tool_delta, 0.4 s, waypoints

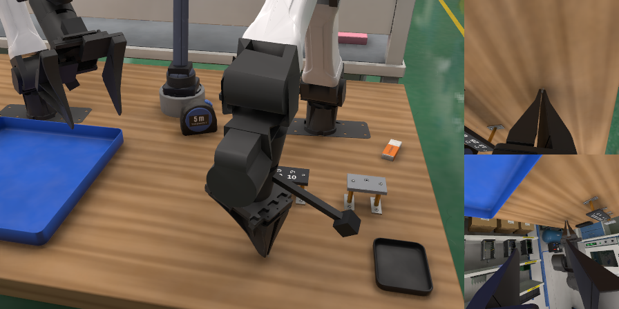R -215 333 624, 47 61 -64, 79 3 62, 75. L 44 456 457, -13 98 13, -65 1 -76, 4. Camera 469, 0 55 84, 100 0 0

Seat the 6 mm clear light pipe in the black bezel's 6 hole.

R500500500500500500500 L493490489501502477499
